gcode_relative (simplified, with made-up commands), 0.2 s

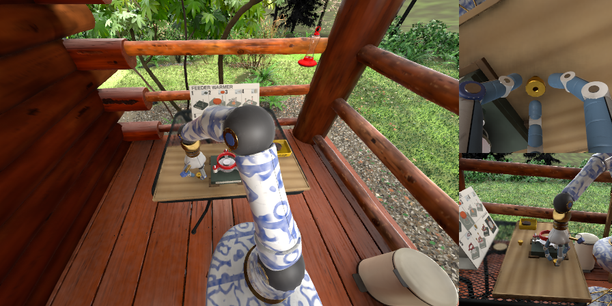R 473 204 772, 1 0 -100, 86 50 1, 39, tips 0 -28 146, 24 13 147, -24 13 147. Camera 19 137 1378, 67 -12 -73, -18 -98 0

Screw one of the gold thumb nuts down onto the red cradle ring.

G91 G1 X-0.4 Y0.2 Z-3.3 A0.0 B0.0 C0.0 S22.3
M100 (thumb) 0.0 10.3 -0.1
M100 (index) -10.4 -5.2 -0.1
M100 (middle) 10.4 -5.1 -0.1
